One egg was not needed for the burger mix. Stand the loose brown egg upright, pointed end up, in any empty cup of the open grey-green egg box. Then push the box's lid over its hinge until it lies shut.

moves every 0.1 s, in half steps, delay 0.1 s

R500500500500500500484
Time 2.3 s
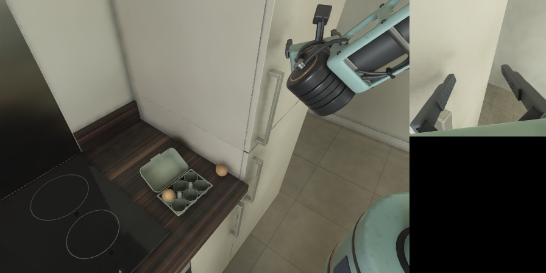C542 R559552389528507596592468475080e595477297

R494504483
R483512455497502500500
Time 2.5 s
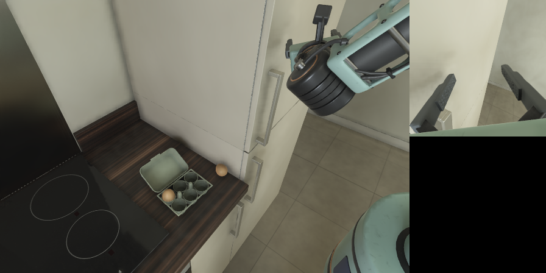C542 R559552389528507596592468475080e595477297

R468534422490508499500
R454562396480516500500
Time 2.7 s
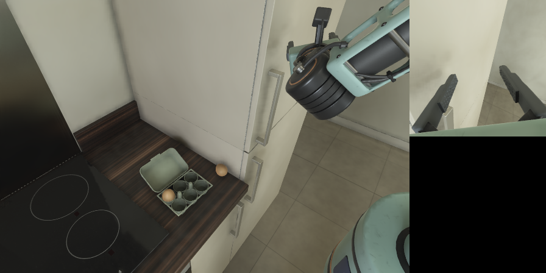C542 R557553384529508595591468475064e594477297

R444594392467526501500
R439626403458534505500
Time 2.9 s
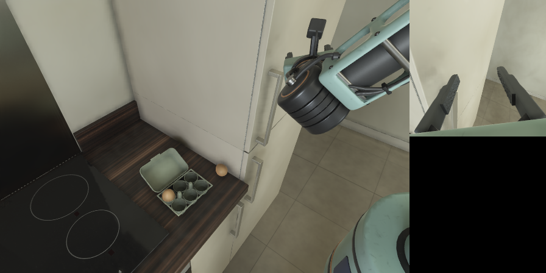C542 R553559376534514593590466472064e589478297

R437650425449540511500
R435668451449542517500
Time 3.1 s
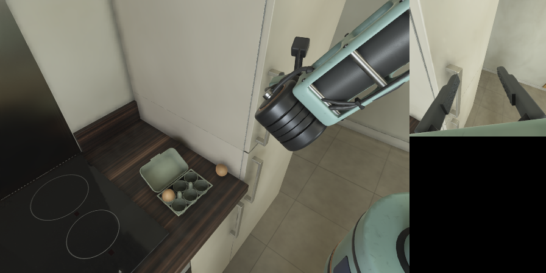C542 R549570369543526587588464468064e580481298

R432674477452540522500
R434674498459536527500
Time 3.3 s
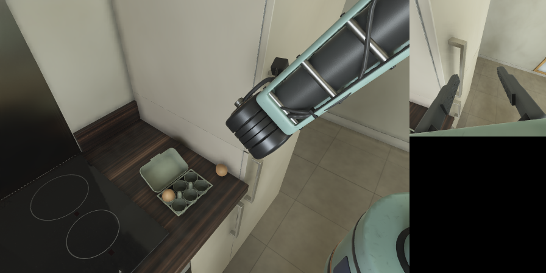C542 R542586366552542574585464462064e569486301

R432670516467532529500
R430666529476528532500
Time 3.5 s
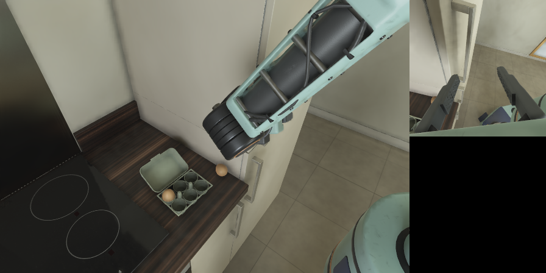C542 R538596367554550568584466458064e560491306

R429664542484526532500e400590576
R429660550491522531500e407598574
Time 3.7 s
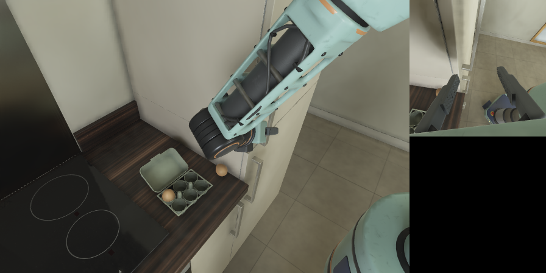C542 R533609370554558561584471454064e551498311

R430658557497520531500
R433656563501518530500
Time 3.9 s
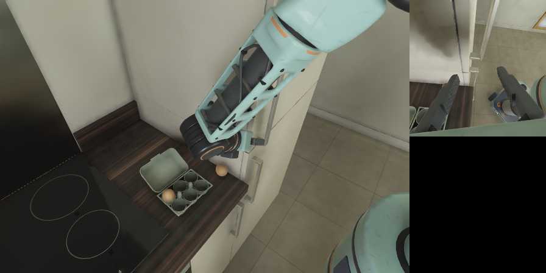C542 R527622374553563557583477449064e544506317

R434654567505518528500
R437652570507518527500
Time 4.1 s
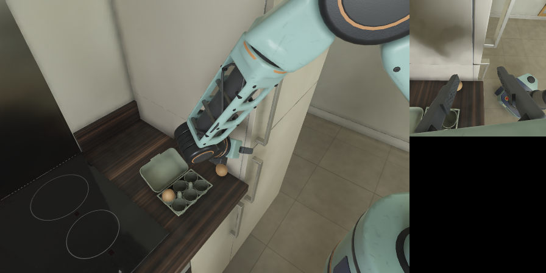C542 R522634379551567554581483444064e538515322

R444650569507518527500
R453644566505516526500
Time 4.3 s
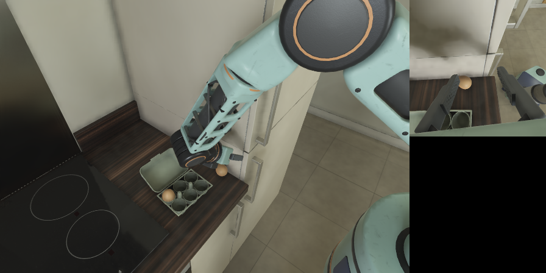C542 R517645384549569553579490440064e532525326

R467628555504514524500
R481604544501512518500
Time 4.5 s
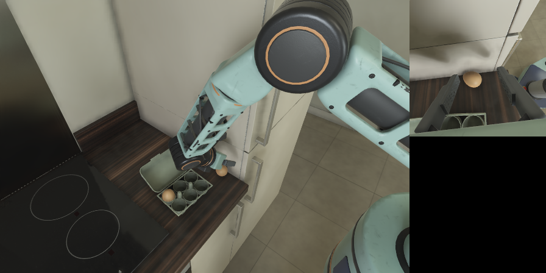C542 R514656389547572552577495436064e529534330

R491570528500510514500
R497538514
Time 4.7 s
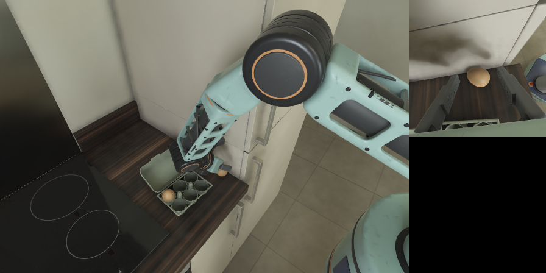C542 R513663391546573550575499434064e527539333

hold
hold
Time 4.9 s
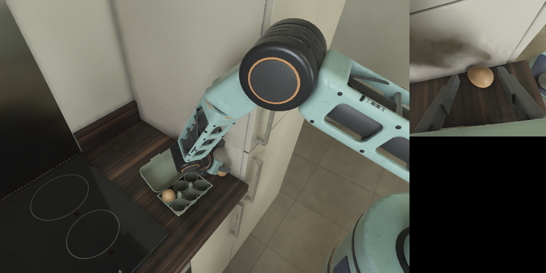C542 R513665392545574549574500433064e527541334

hold
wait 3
R503498500
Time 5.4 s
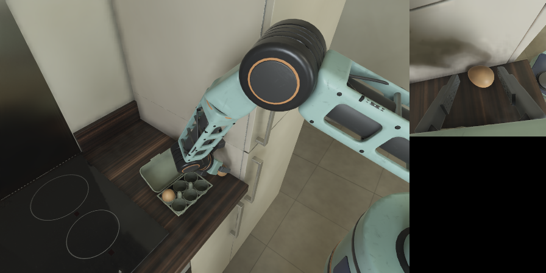C542 R513665392545574550574500433064e527541334

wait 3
R508520506
R515540510e494530514
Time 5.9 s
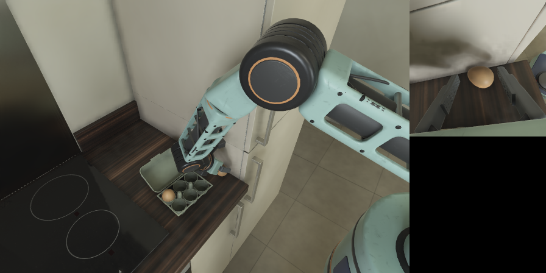C542 R513665392545574550574500433064e527541334

R518552513e493540518
R517548511
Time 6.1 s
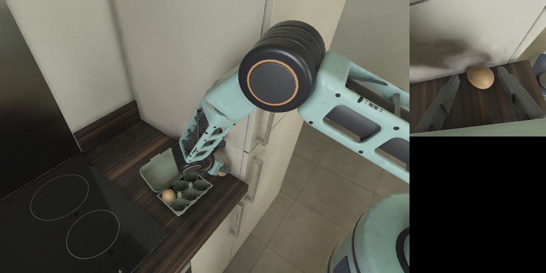C542 R514669393545574550574500433064e526544335

R510532507
hold
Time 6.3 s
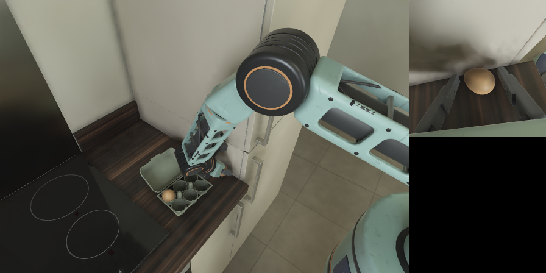C542 R516673394545574549574500433064e526546336

hold
hold
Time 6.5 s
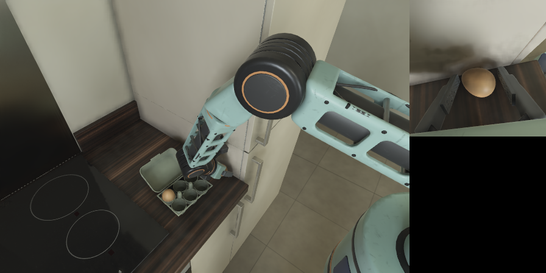C542 R516674394545574550574500433064e526547336

hold
R500500497500500500486
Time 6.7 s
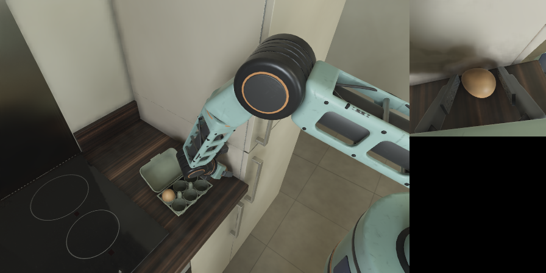C542 R516674394545574550574500433064e526547336

R501500499
hold
hold
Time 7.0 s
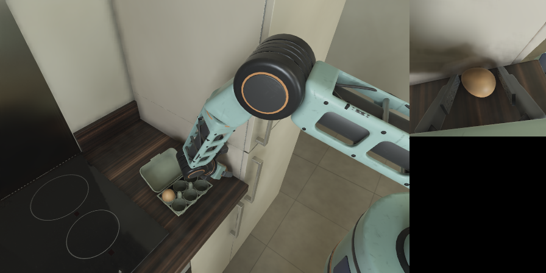C542 R516674394545574550574500433062e526547336

hold
hold
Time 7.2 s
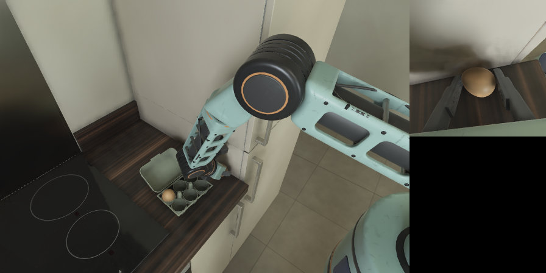C542 R516674394545574550574500433050e526547336

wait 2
R499486496
R497474491
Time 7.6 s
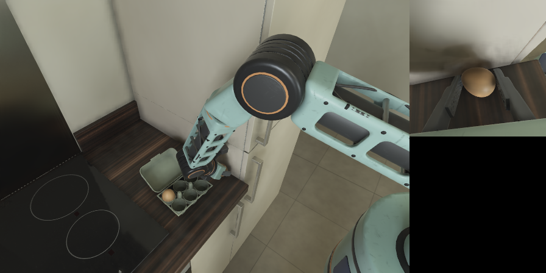C542 R516674394545574550574500433050e526547336

R496460482
R497456475
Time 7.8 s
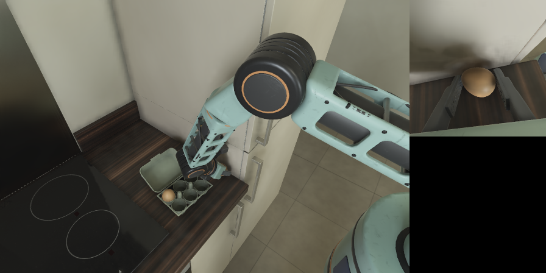C542 R515672394545574550574500433050e526544335

R497466477
hold
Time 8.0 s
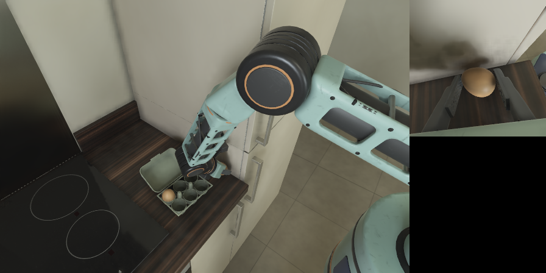C542 R515669392545574550574500433050e527541334

hold
hold
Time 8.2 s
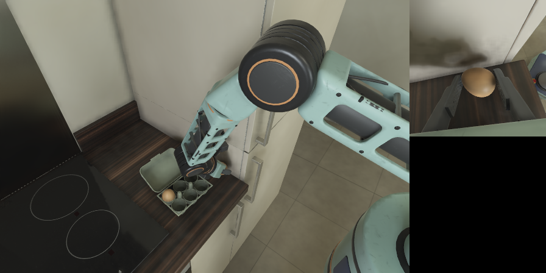C542 R515667390545574550574500433050e527541333

hold
hold
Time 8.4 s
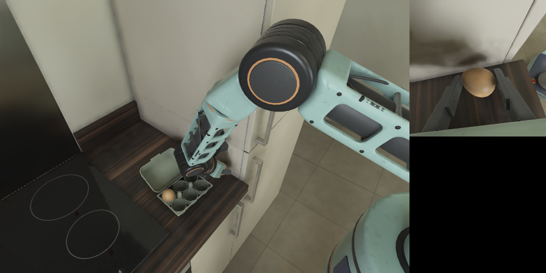C542 R515667390545574550574500433050e527541333

hold
hold
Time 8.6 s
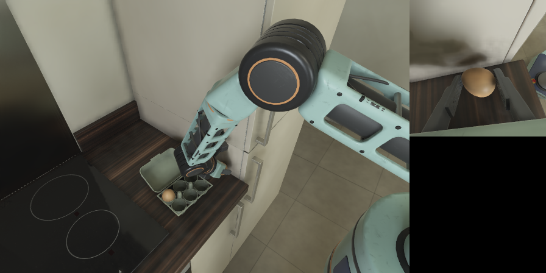C542 R515667390545574550574500433050e527541333

hold
hold
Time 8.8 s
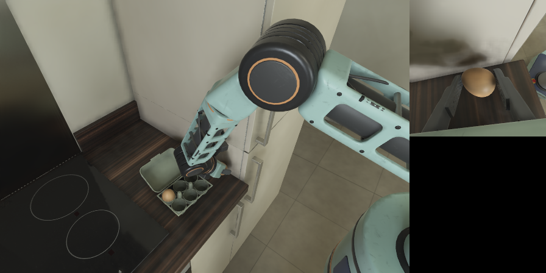C542 R515667390545574550574500433050e527541333

hold
hold
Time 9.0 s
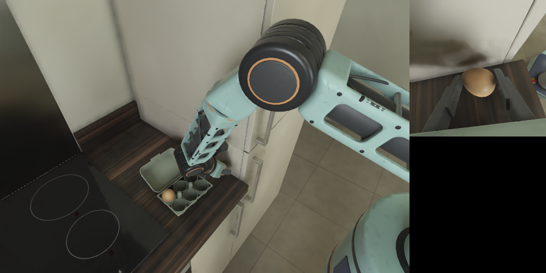C542 R515667390545574550574500433050e527541333

hold
hold
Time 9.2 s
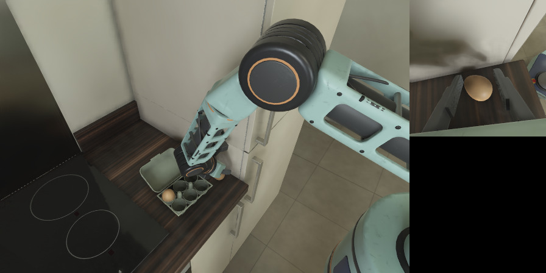C542 R515667390545574550574500433050e527541333

hold
hold
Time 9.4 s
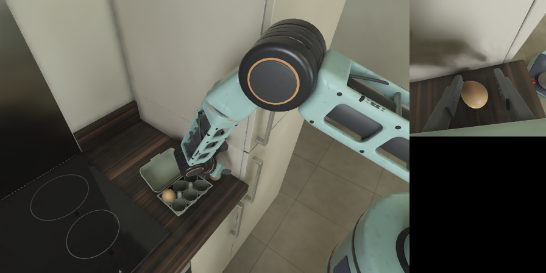C542 R515667390545574550574500433050e527541333

R492496497500516500514
R482494493500530500500
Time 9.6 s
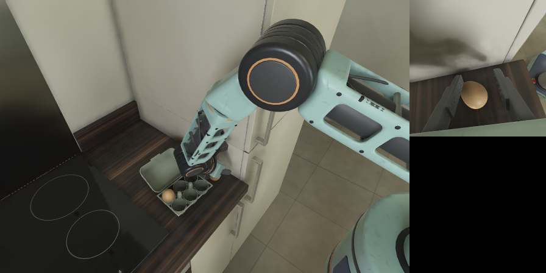C542 R515667390545574550574500433050e527541334

R475500488500540500500
R475512488500540500500
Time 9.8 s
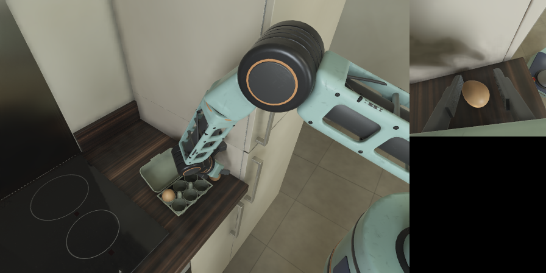C542 R513667390549574546568500427054e527543335

R479528490500530500500
R487536496500520500500
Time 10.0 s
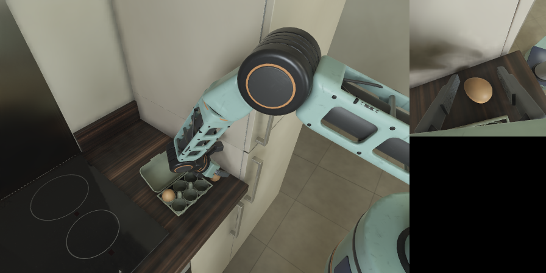C542 R511668389554574540560500420064e526547336

R494538500
R499534501
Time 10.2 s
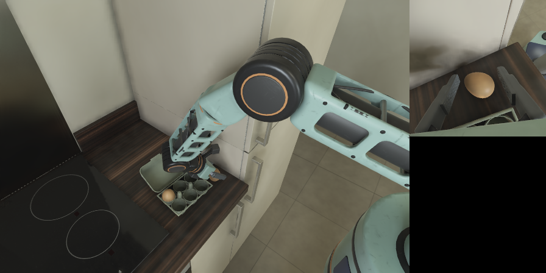C542 R510671389556574537556500417064e525551337

hold
R501512499
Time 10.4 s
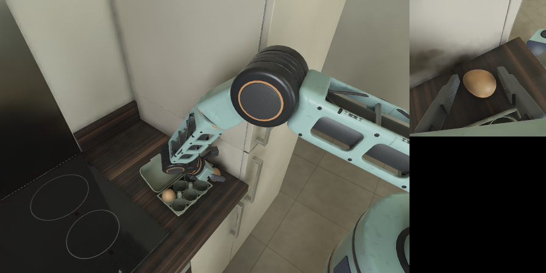C542 R510673389556574537555500416064e525553338

hold
hold
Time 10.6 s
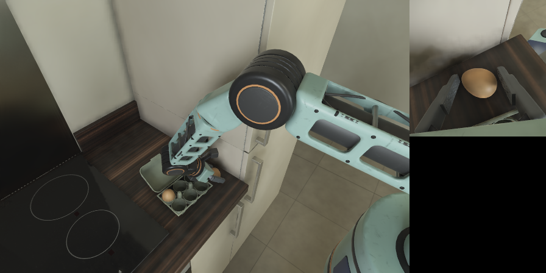C542 R510674389556574537555500416064e524554338

hold
hold
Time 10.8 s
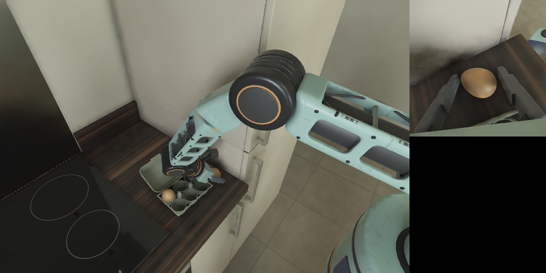C542 R510674389556574537555500416064e524554338

R500498500500500500486
hold
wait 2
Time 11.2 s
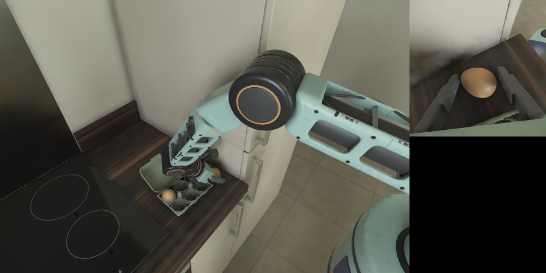C542 R510674389556574537555500416058e524554338

hold
hold
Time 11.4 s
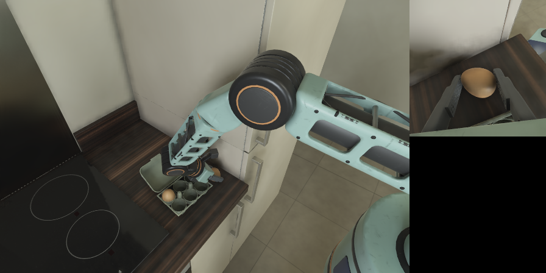C542 R510674389556574537555500416050e524554338

hold
hold
hold
R501500501500500500503
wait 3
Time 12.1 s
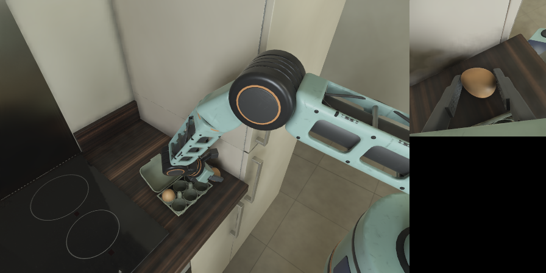C542 R510674389556574537555500416053e524554338

hold
R501498499
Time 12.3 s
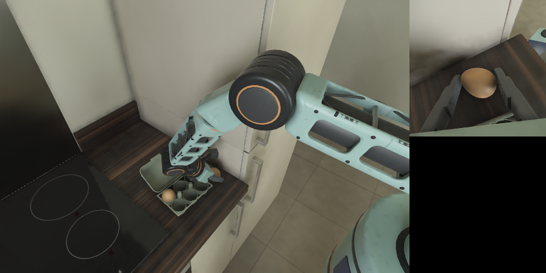C542 R510674389556574537555500416053e524554338

hold
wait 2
R500500500500500500495
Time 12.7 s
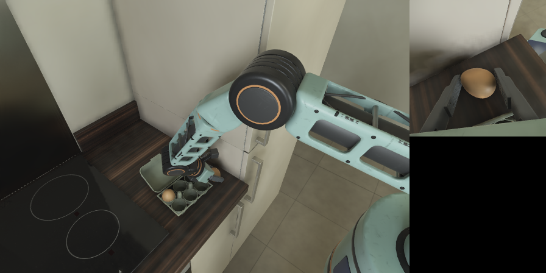C542 R510674389556574537555500416053e524553338

hold
hold
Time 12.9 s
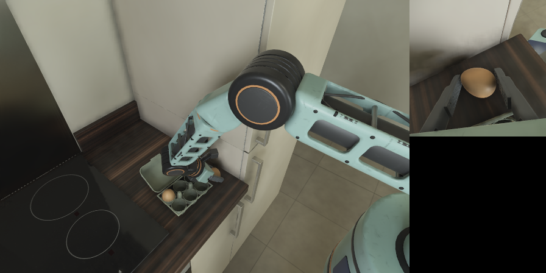C542 R510674389556574537555500416053e525554338

R500500500
R499500499
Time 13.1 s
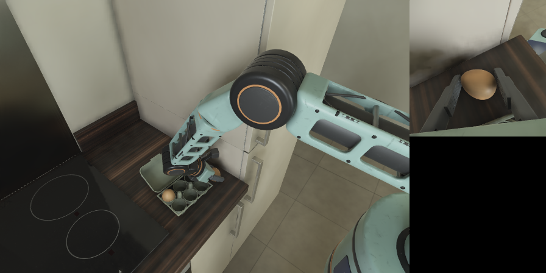C542 R510674389556574537555500416050e525554338

hold
hold
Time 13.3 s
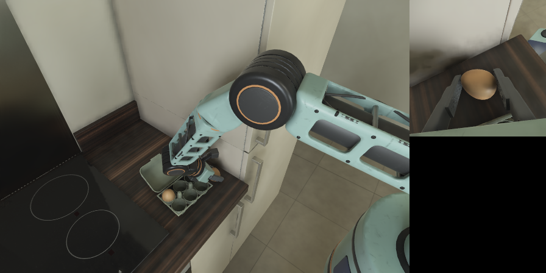C542 R510674389556574537555500416050e524554338

hold
hold
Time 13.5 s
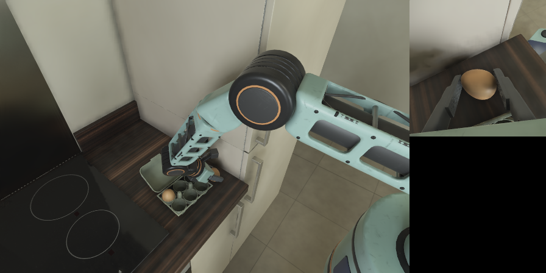C542 R510674389556574537555500416050e524554338

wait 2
R503490500
R506478497
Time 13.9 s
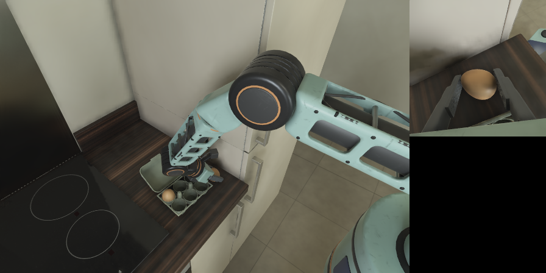C542 R510674389556574537555500417050e524554337

R509464492
R510458487
